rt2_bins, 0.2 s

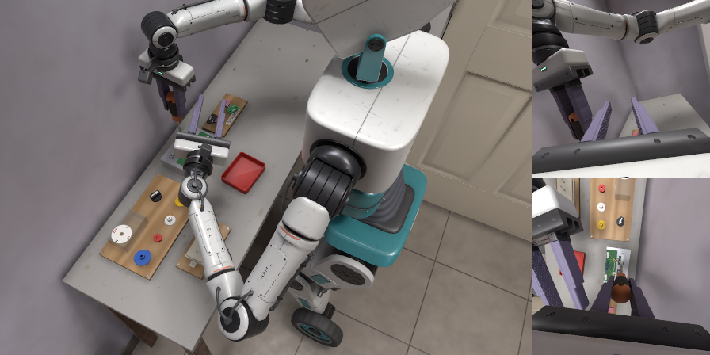R 526 83 987, 5 1 -100, 100 -3 5, 33. L 431 46 1018, 37 -93 5, -91 -37 -20, 46. Base. Camera -59 656 1887, 25 -47 -85, -88 -47 -1

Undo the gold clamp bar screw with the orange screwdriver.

0 128 128 132 131 130 69 254 128 128 128 128 128 128 162 128 128 128
